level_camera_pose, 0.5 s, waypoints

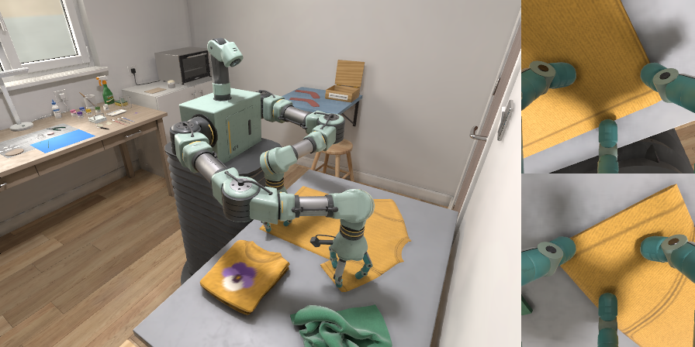R 221 682 609, 0 100 0, 57 0 82, 59, tips 0 -38 146, 33 19 146, -32 19 147. L 33 681 843, 0 100 0, -57 0 -82, 59, tips 0 38 147, 33 -19 147, -32 -19 147. Base. Camera 1483, -1 50 87, 100 2 0
R555670402500600500557500582059t500500500i500500500m500500500 L508670461500600500443500418059t500500500i500500500m500500500 B500500500

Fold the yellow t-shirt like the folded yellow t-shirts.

R555672403 L508672461t500501500i500500499m501500499
